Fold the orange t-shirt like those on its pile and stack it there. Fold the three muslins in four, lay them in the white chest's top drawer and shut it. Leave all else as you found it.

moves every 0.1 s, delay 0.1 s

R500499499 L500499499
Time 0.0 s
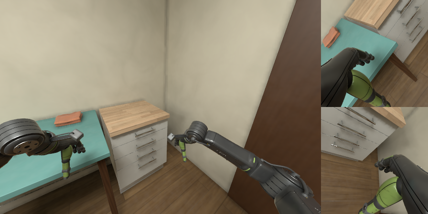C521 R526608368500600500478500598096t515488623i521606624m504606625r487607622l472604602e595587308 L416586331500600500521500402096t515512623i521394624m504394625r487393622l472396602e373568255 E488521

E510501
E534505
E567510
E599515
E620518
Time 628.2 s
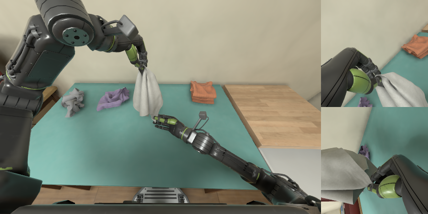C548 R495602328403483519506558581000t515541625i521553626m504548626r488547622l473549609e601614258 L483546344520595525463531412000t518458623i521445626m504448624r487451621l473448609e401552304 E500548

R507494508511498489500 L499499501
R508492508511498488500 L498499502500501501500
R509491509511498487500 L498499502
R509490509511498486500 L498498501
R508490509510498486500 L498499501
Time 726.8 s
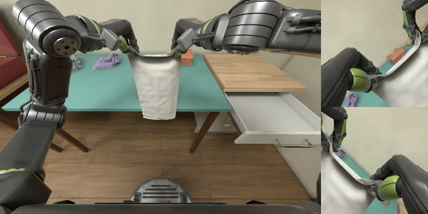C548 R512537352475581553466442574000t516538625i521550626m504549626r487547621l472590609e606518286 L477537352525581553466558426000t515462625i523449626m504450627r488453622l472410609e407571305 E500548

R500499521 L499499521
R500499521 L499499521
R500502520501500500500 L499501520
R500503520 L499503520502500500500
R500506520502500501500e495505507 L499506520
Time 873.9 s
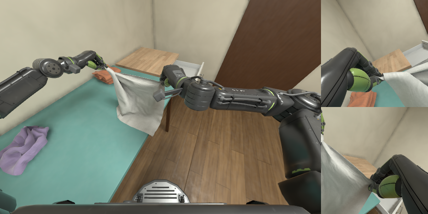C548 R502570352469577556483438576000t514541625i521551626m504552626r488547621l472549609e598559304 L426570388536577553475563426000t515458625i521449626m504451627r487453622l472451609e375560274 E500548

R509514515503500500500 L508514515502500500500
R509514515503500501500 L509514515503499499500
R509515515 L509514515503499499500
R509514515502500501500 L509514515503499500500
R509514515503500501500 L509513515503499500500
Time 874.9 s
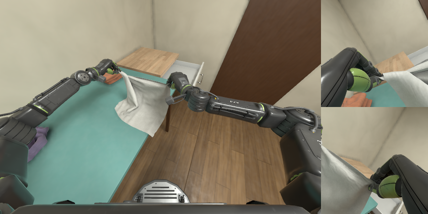C548 R511586371468570564484430569000t514541625i521551626m504551626r488547621l472549609e603571297 L435587407537570561479570432000t515459625i521449626m504451627r487453622l472451609e388573288 E500548

R510511517503500501500 L509510517504499500500
R510509518503500501500 L510510517504499499500
R510508518503500501500 L510509518503499499500
R510508518504500501500 L510508518503499499500
R508507515504500501500e497506500 L508507515503499499500
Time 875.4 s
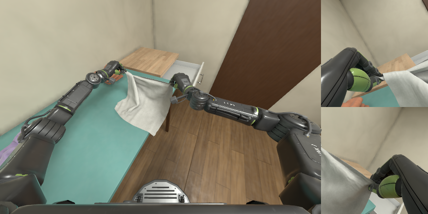C548 R515592381467567567485426566000t514541625i521551626m504551626r488547621l472549609e603576296 L439592416537566565481574435000t515459625i521449626m504451627r487453622l472451609e401583296 E500548

R506504511e497503501 L506505510503499500500
R504501506 L504501505
hold
hold
hold
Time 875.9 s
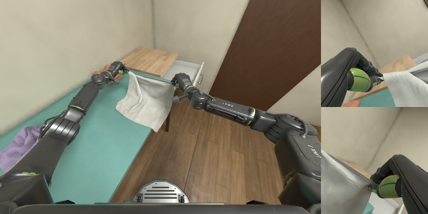C548 R518595387466564569485424563000t514541625i521551626m504551626r488547621l472549609e602578295 L442594422537563568483577438000t515459625i521449626m504451627r487453622l472451609e410587300 E500548

L500499499
hold
hold
R500498500
R500498500501500500500
R500498499
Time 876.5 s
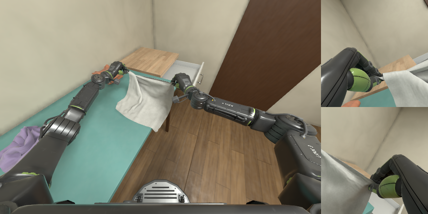C548 R518594387466564569485424563000t514541625i521551626m504551626r488547621l472549609e602578295 L442595422536563568483577438000t515459625i521449626m504451627r487453622l472451609e410587300 E500548

hold
hold
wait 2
R499498495498501500500 L498497494498502500500
R497498490497501499500 L496496489497504500500
R495497485496500499500 L493496484496506501500
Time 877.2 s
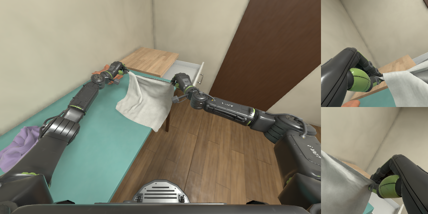C548 R518594386467564569486424564000t514541625i521551626m504551626r488547621l472549609e602578295 L442595421537564567482576437000t515459625i521449626m504451627r487453622l472451609e409587299 E500548

R494498482494500499500 L493497481494508502500
R493499481494500499500 L492497480495508502500
R493498481495500499500e501493502 L492497480496508501500
R492499480496500499500e500493503 L492499480496508501500
R491500480496500499500 L491499481496508502500
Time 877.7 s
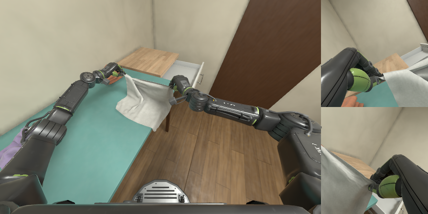C548 R514594377468571563485431571000t514541625i521551626m504551626r488547621l472549609e603575296 L438594411544571556471570434000t515458624i521449626m504451627r487453622l472451609e401584295 E500548

R491501481496500499500 L491501481496508502500e490494495
R491502480497500499500 L491501481497508501500
R492503480 L491502481498508501500
R492504481499500500500 L492504481499507501500
R492504481 L493505481500506500500
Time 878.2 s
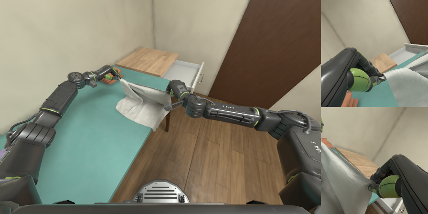C548 R510596366470575559484435575000t514541625i521551626m504552626r488547621l472549609e602575297 L433596401549575544459565435000t515458624i521449626m504451627r487453622l472451609e395583291 E500548

R492506481 L492506481500506500500
R493509481 L492508482499506500500
R493509482e496508500 L493509483499506500500
R493510483e495507501 L493510483500505500500
R493510484 L493510483500505500500
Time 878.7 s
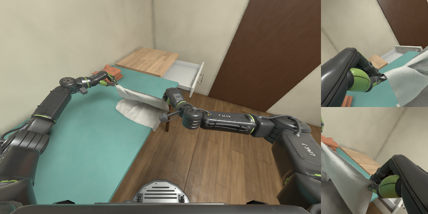C548 R505600357470576558484436575000t514541625i521551626m504552626r488547621l472549609e600579297 L428600391553576538452564440000t515458624i521449626m504451627r487453622l472451609e391586286 E500548

R494512484 L494510484500505500500
R494512484 L494511485500504499500
R494513484501500500500 L494513484500504499500
R494513485 L494513485501505499500
R495514485501500501500 L495514486501504500500
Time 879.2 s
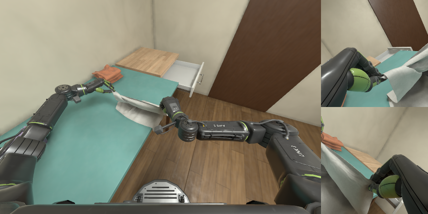C548 R501607348470575559484435575000t514541625i521551626m504552626r488547621l472549609e597586296 L425607383557575534448565444000t514458624i521449626m504450627r487453622l472451609e389589281 E500548

R495515486502500501500e495512496 L496515486501504499500
R496516487 L495515486501504499500
R496516487502500500500 L496516487501503499500
R495517487 L496516488501503499500e500504497
R496517488502500501500 L496516488501503498500
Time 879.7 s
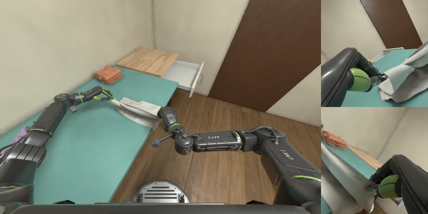C548 R498616341469573561484433573000t514541625i521551626m504552626r488547621l472549609e594594293 L421616376561573532446567450000t514458624i521449626m504450627r487453622l472451609e389593277 E500548

R497517489502500501500 L496516489502502498500
R497518491503500501500 L497518491
R498519492503500500500e495510495 L498519493501501499500
R499519493502499500500e495507496 L499519494502501498500
R499515496502499501500 L500514496
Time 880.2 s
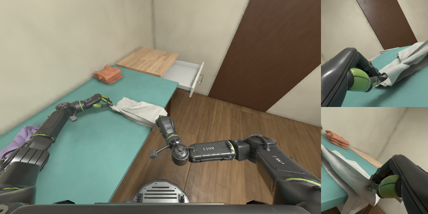C548 R496626336469570564485430570000t514541625i521551626m504551626r488547621l472549609e591601290 L419626371564570532446570453000t514458624i521450626m504450627r487453622l472451609e391596276 E500548

R500510498502500501500 L500509497501500499500
R501505498 L501504498
hold
hold
hold
hold
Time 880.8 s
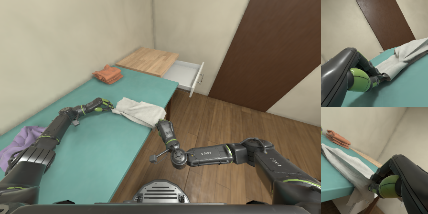C548 R495631335468569565485428568000t514541625i521551626m504551626r488547621l472549609e591603288 L419631370565568533447572455000t514458624i521450626m504450627r487453622l472451609e393598277 E500548

hold
L500498499
hold
hold
L501499500
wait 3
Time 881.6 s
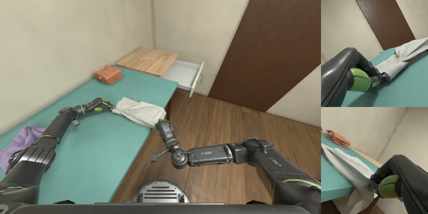C548 R495631335468569565485428568000t514541625i521551626m504551626r488547621l472549609e591603288 L419631370565568533447572455000t514458624i521450626m504450627r487453622l472451609e394598278 E500548

L501497499t502483494i499510496m500507496r500499500l500499500
L501496499t502494497i500501499m500498498r499492500l500494500
L501496499t501509500i500488501m500487499r500485500l499486501
L501496499t501517500i500484501m501483499r500482501l500479500
L500496499t501519500i500483499m501485499r501489500l500485500
L500496499t500512500i500490499m500491499r500491500l501492499
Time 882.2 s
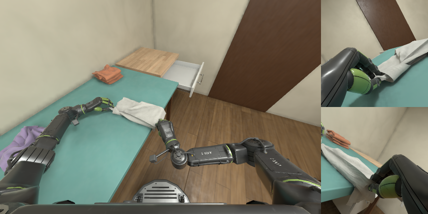C548 R495631335468569565485428568000t514541625i521551626m504551626r488547621l472549609e591603288 L419630370565568533447572455009t515464624i521441626m504440626r487440622l471438610e393598277 E500548

L501496499t500504500i500496499l501497499
Lm500499500
hold
hold
L499498497
L496497495
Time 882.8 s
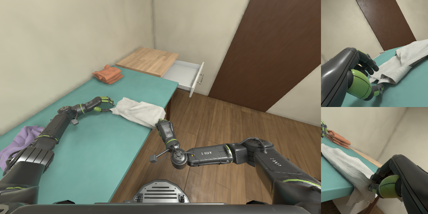C548 R495631335468569565485428568000t514541625i521551626m504551626r488547621l472549609e591603288 L419630370565568533447572455029t515476624i521431625m504431625r487431622l473429609e393598277 E500548

L494496493
L493496492
L492496492
L492495492
L492494492
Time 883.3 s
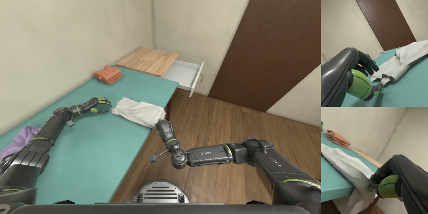C548 R495631335468569565485428568000t514541625i521551626m504551626r488547621l472549609e591603288 L415628367565568533447572455029t515475624i521431625m504432625r487431622l473429609e390597274 E500548

L492494492
L492494492
L493494492
L493493492
L493493493
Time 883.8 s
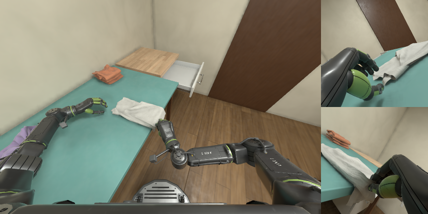C548 R495631335468569565485428568000t514541625i521551626m504551626r488547621l472549609e591603288 L410626363565568533447572455029t515475624i521431625m504432625r487431622l473429609e387596270 E500548

L495494494
L496495496
hold
hold
hold
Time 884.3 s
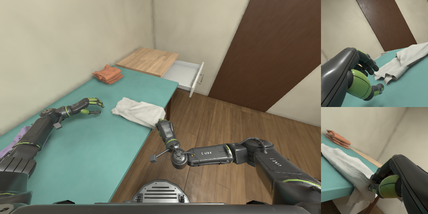C548 R495631335468569565485428568000t514541625i521551626m504551626r488547621l472549609e591603288 L407624361565568533447572455029t515475624i521431625m504432625r487431622l473429609e385595268 E500548

hold
R501494501 L501496497
R502488504 L501493496
R504482506499500500500 L502490495
R505478508 L503489494
R506477509499500500500e506484509 L503488493
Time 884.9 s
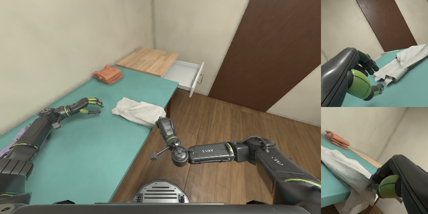C548 R496627337468569565485429569000t514541625i521551626m504551626r488547621l472549609e592601289 L407622360565568533447572455029t515475624i521431625m504432625r487431622l473429609e384595266 E500548

R506478511498500499500 L504488494
R506479511 L505489494
R506479511498500500500 L506490494500499500500
R507478512497500500500 L507490494
R507478513497500499500e506481509 L509490494500498500500
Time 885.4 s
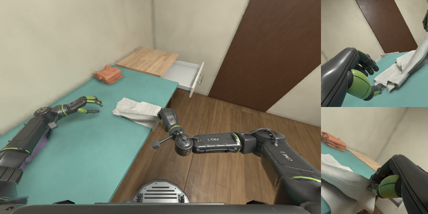C548 R499616343468572562484431571000t514541625i521551626m504552626r488547621l472549609e595593293 L409617357565569533448572454029t515475624i521431625m504432625r487431622l473429609e381593261 E500548

R507478514497500499500e505480509 L511491493500497500500e497504486
R507479514497500500500e505481507 L511491493501497500500e499506485
R507481514497500500500e505482506 L511491493501497500500e499505486
R508482515497500499500 L511490493500497500500
R509483516497500499500 L512491494500497500500
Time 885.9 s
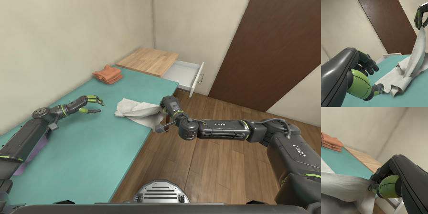C548 R502605351469576558483436575000t514541625i521551626m504552626r488547621l472549609e598583297 L414612354563568537450572452029t515475624i521431625m504432625r487431622l473429609e379594253 E500548

R508485516497500499500 L512491494501497499500
R509485518497501500500 L513492494501497499500
R509486518497501500500 L513491494501497499500
R510486519497501499500e503483504 L513491493501497499500
R510487520497501499500e502482504 L514492493501497499500
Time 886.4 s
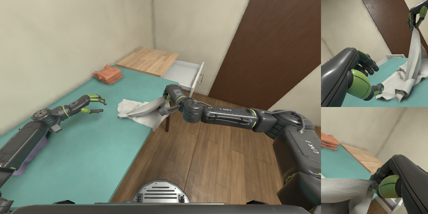C548 R506597361471579553483441579000t514541625i521551626m504552626r488547621l472549609e600575299 L421608351562567541454573450029t515475624i521431625m504432625r487431622l473429609e377593247 E500548

R510489520497501499500 L514492493502498499500
R511491520497502499500 L514492493502498499500
R511495520497502500500 L515494493502497498500
R510497520497501500500 L514493493502497498500
R510500520497501499500 L515494493502497499500
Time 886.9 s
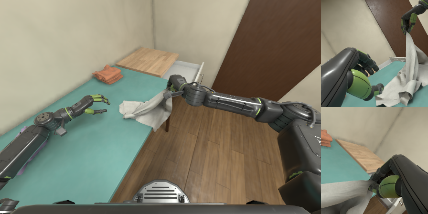C548 R512593372473583549484446583000t514541625i521551626m504552626r488547621l472549609e601568301 L428604348561565546458575449029t515475624i521431625m504432625r487431622l473429609e377594241 E500548

R510503520497501499500 L516494493502497500500
R510507521496501500500e496495504 L516494493502497500500
R511508521496501500500e496494504 L516494493502496500500
R510509520497501499500e495497504 L517495493502496500500
R510510519497501499500e493499505 L517496493502496500500
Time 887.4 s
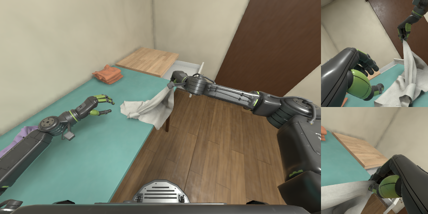C548 R516595383475586544485452587000t514541625i521551626m504552626r488547621l472549609e599565303 L435602345559563551462577449029t515475624i521431625m504432625r487431622l473429609e377594237 E500548

R510511518497501500500e493499505 L516496494502496500500
R509511517497501500500 L516496494502496500500
R508512516497502499500 L516496494502496500500
R508514515497502499500 L515497495502496500500
R507516514496501500500 L515497495502497500500
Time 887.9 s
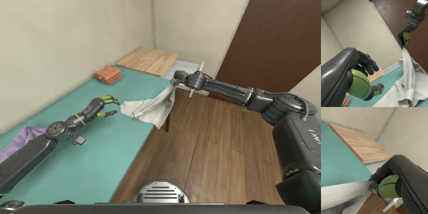C548 R521601394477589538486458590000t514541625i521551626m504552626r488547621l472549609e595564305 L443600342554561558466579449029t515475624i521431625m504432625r487431622l473429609e375592235 E500548

R507517513496501500500 L515497495502497500500
R507518513497502500500 L515497495502496500500
R507519512497502499500 L516498495502496500500
R507520511496501499500 L517498495503496500500e499497509
R506520510496500500500 L517498496503495500500e500500510
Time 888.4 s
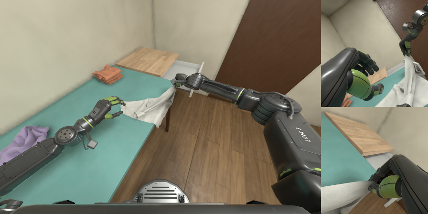C548 R525611402478592533489464593000t514541625i521551626m504552626r488547621l472549609e589566308 L451599340550559564470581449029t515475624i521431625m504432625r487431622l473429609e374588238 E500548

R505520510496500500500 L519498495503495500500e502503512
R505521509495500499500 L520499494503494501500e505509512
R504520508495500499500 L522499494503493501500
R504519506495501499500 L523499494503492501500
R503515504496501500500 L519499495503493501500
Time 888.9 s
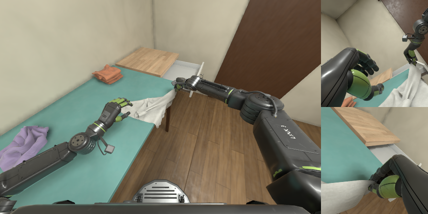C548 R527624408480595523488474596000t514541625i521551626m504552626r488547621l472549609e581569311 L462599338541555572475583451029t515475624i521431625m504432625r487431622l473429609e376592244 E500548

R503511503497500500500 L513499496502496500500
L507499497501498500500
R500500499
hold
hold
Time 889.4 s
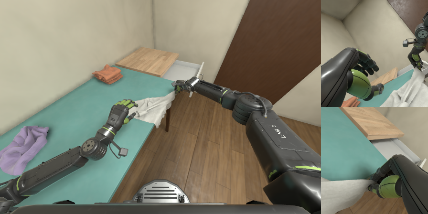C548 R528630410480596519489479597000t514541625i521551626m504552626r488547621l472549609e576571312 L468599337535553577479585451029t515475624i521431625m504432625r487431622l473429609e380599247 E500548

hold
hold
R501499499 L500500499
hold
hold
R501499498
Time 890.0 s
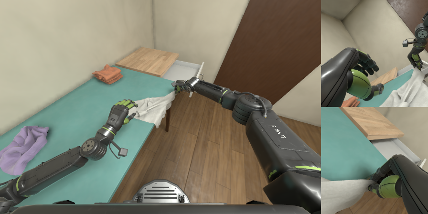C548 R528630410480596519489479597000t514541625i521551626m504552626r488547621l472549609e576571312 L468599337535553577478585451029t515475624i521431625m504432625r487431622l473429609e380598247 E500548

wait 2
R500499499
Rt503518493i499488495m501495497r499501500l500501500
Rt502506497i500498499m500503499r499509501l498506501
Rt501490500i500512501m500511500r500515501l499516501
Rt501481500i499519500m500515500r500518501l501522500
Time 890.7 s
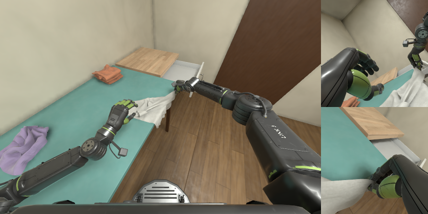C548 R528630410480596519489479597000t514542624i522552626m504553626r487551622l471552610e576571312 L468599337535553577478585451029t515475624i521431625m504432625r487431622l473429609e380598247 E500548

Rt501479500i499519499m500513499r501517500
Rt500487500i499511499m500510500r500511499
Rt500496500m500505500
Rl500501500
Rt500501500
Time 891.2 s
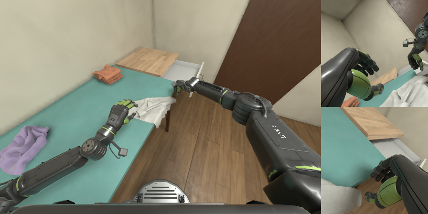C548 R528630410480596519489479597033t515522625i521571625m504570626r487571621l473573609e576571312 L468599337535553577478585451029t515475624i521431625m504432625r487431622l473429609e380598247 E500548

hold
hold
hold
hold
hold
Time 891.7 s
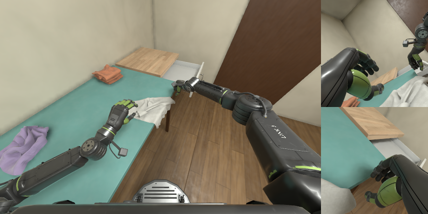C548 R528630410480596519489479597033t515523624i521571625m504570626r487571621l472573609e576571312 L468599337535553577478585451029t515475624i521431625m504432625r487431622l473429609e380598247 E500548

R503491501t500496500i500504500m500505500r500504500l500505500e500493501 L499499495t500505500i500495500m500495500r500495499l500495500
R506481502t500489500i500511500m500512500r500511500l501509500e504488501 L497499492501499501500t500513500i500487500m500487500r500489500l500489500
R508471499504500501500m500511500e515486499 L497498493i500488500r500489500
R509466494508500501500l500507500 L499499496r500491500
R510467490512500501500 L501499498m500497500l500496500
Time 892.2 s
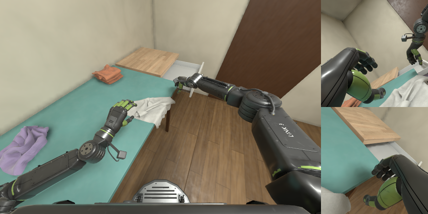C548 R531621410480595523489475596052t515514625i521581626m504581626r487581621l473581610e580567312 L466599335534553578478585452052t515487624i521419625m504420625r487420622l473419609e380598245 E500548

R509471486514500502500
R506476480514499501500
R503480474513497500500
R500483468511496500500
R498485463510496499500
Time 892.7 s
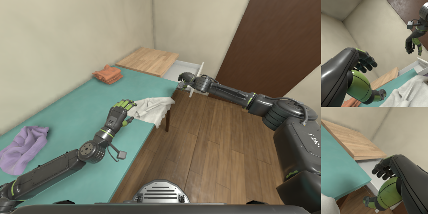C548 R534607400478587545487452587055t515512624i521582625m504582626r487582621l473584610e597568303 L466599335534553578478585452055t515488624i521418625m504418625r487417622l473416609e379598244 E500548

R497487460510496499500
R497489458510496499500e522512476
R498492459510497500500e520511476
R499495461509498500500
R501497462509498500500
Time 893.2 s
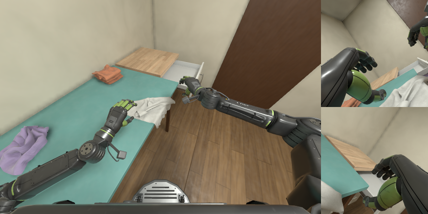C548 R532601380476577560481436575055t515512624i521582625m504582626r487582621l473584610e610575290 L466599335534553578478585452055t515488624i521418625m504418625r487417622l473416609e379598245 E500548

R502498463509498501500
R502498463508498501500
R502498463508499501500
R503498463508499501500e512504476
R504499463508499501500e512501476
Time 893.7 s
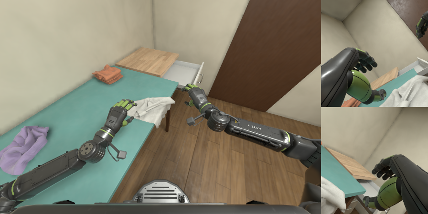C548 R533599360473565571480424562055t515512624i521582625m504582626r487582621l473584610e618581276 L466599335534553578478585452055t515488624i521418625m504418625r487417622l473416609e379598245 E500548

R504499463508499501500
R504500463507499501500
R505500463507500501500
R505500464507500502500
R504500472505500502500
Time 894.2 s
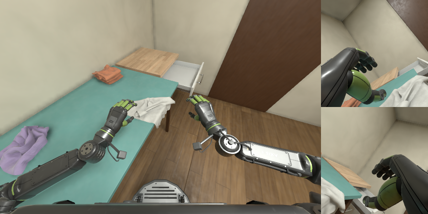C548 R536598339471554579482416550055t515512624i521582625m504582626r487582621l473584610e624582262 L466599335534553578478585452055t515488624i521418625m504418625r487417622l473416609e379598245 E500548

R503500481503500501500
R501500491
R500500498
hold
R500500500
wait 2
R500500500
R500501501
